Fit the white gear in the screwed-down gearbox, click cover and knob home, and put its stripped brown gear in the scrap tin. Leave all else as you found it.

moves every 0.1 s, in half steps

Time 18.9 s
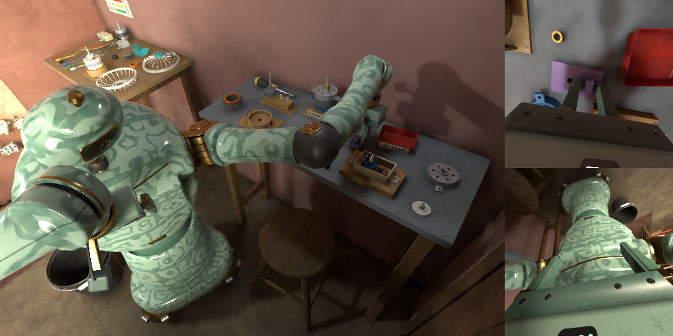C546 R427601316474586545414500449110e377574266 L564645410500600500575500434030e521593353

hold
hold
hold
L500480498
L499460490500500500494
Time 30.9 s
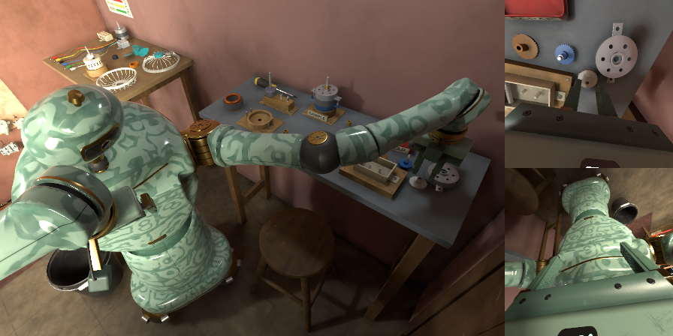C546 R427601316474586545414500449110e377574266 L594640366500600500575500434028e524600355

L498514502
L498528504
L498526504
L498514502
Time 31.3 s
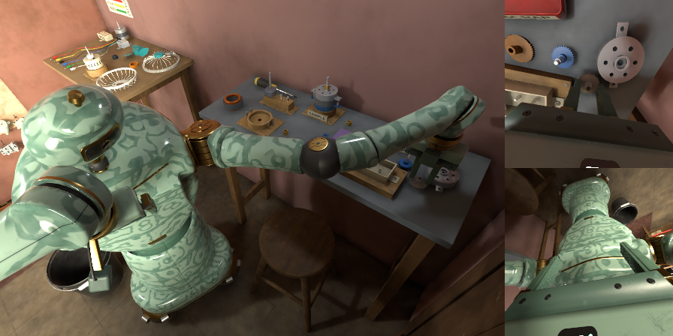C546 R427601316474586545414500449110e377574266 L593645367500600500575500434028e524603354

L498504500
hold
hold
L498498502500500500472
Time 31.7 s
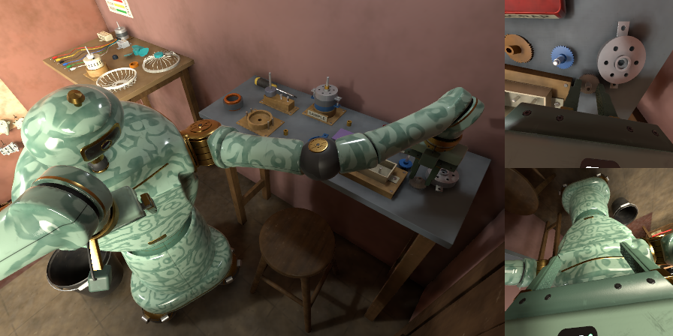C546 R427601316474586545414500449110e377574267 L593646367500600500575500434028e524604354

hold
hold
hold
L500488500
L500470500
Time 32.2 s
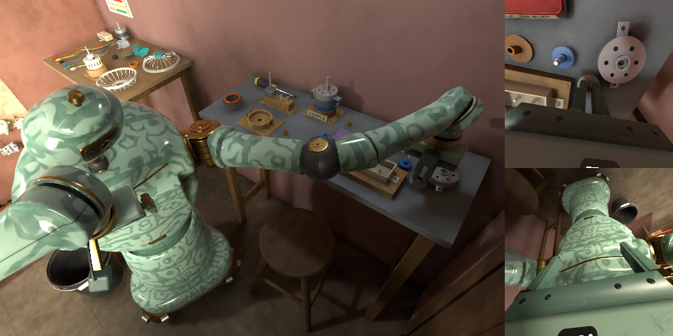C546 R427601316474586545414500449110e377574266 L593645367500600500575500434011e524603354

L494454503
L486446505
L473448508
L451458514
